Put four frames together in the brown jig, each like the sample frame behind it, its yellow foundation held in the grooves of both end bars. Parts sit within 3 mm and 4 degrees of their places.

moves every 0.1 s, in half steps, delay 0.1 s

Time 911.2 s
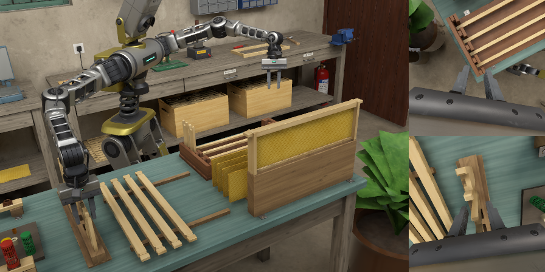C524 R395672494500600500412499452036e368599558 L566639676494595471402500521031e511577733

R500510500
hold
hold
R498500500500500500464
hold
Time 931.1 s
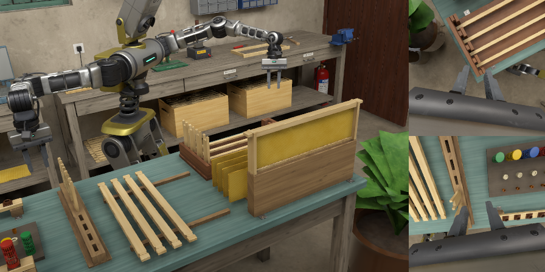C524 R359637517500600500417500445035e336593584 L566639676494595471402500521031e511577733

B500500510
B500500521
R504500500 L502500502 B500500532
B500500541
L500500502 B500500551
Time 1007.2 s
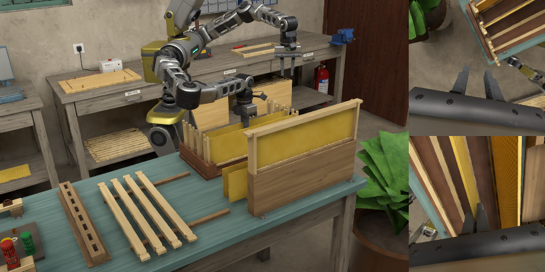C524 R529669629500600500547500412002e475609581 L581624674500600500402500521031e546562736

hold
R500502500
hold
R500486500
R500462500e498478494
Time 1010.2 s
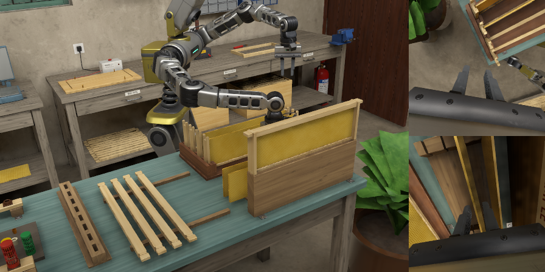C524 R549673571499600499545500411023e478608583 L581624673500600500402500521031e546562736

R500524500500500498500e502502500
R500512500
hold
hold
R500500500500500500476
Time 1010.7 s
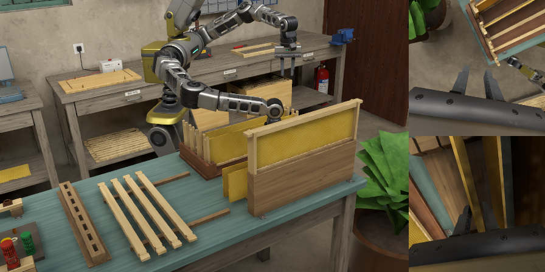C524 R549677570500600499545499411023e478609583 L581624674500600500402500521031e546562736

hold
hold
hold
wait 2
R500474500
R500446502
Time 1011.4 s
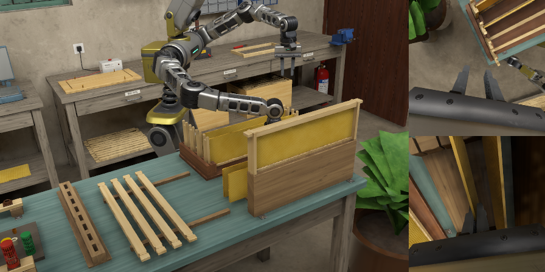C524 R549676571500600500545500411002e478608582 L581624673500600500402500521031e546562736

R498426506
R491422516
R482418537
R475416559
R470418573
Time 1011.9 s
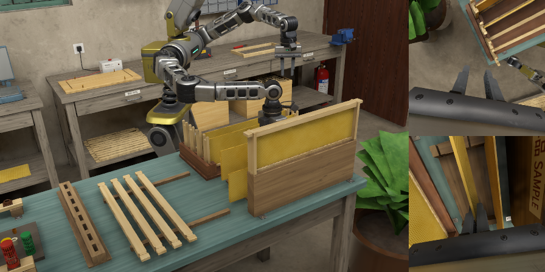C524 R546656576501600499545499411002e473601579 L581624673499600500402499521031e546562736

R468424579
R468428581
R470432585
R470436587
R465442590502498502500
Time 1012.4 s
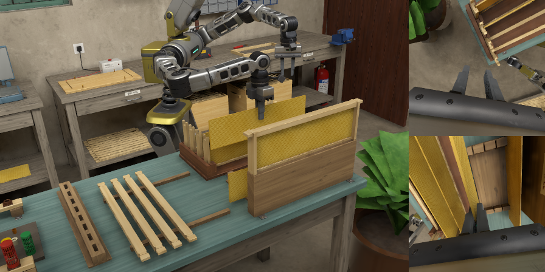C524 R538636598501600499545499411002e470595578 L581624673499600500402499521031e546562736

R463458596
R461476602502498500500e514486505
R463490606502498500500e522488507
R463498608e533490512
R465506606502498502500
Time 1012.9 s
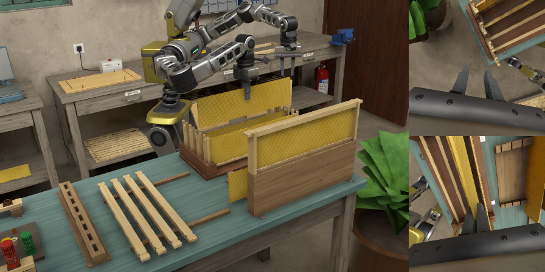C524 R528628624501600499546499411002e475592580 L581624673500600500402499521031e546562736

R467512598
R479524567
R490530532
R498522510
hold
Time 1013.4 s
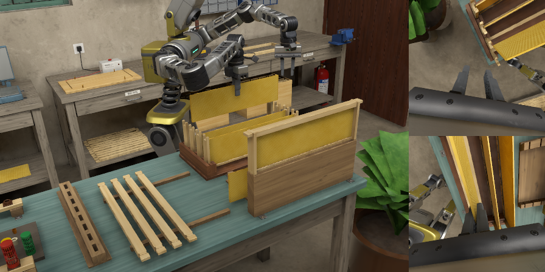C524 R522633641500600500547500412002e482593583 L581624674500600500402499521031e546562736

hold
hold
R500502500
R500508500
R500518500
R500526500
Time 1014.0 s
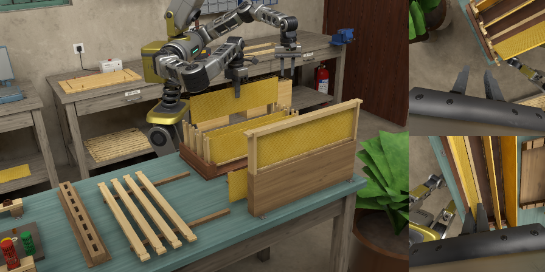C524 R522635642500600500547500412002e482594583 L581624674500600500402500521031e546562736

R500530500
R500530500
R500536500
R500542498
R498552500
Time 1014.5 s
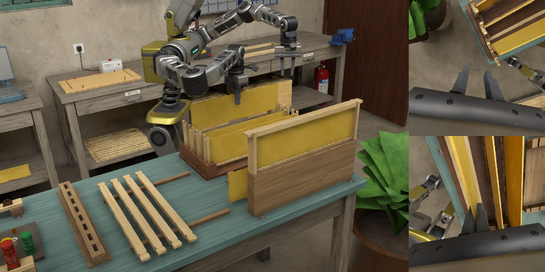C524 R522644642500600500547500412002e481599583 L581624674500600500402500521031e546562736

R498562500
R500568500
R502566498
R500560500
R500552500e500514502
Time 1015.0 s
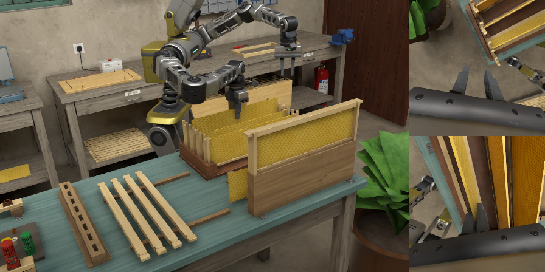C524 R522661642500600500547500412002e480607583 L581624673500600500402500521031e546562736

R500540500
R500526500
R500512500
R500504500
hold
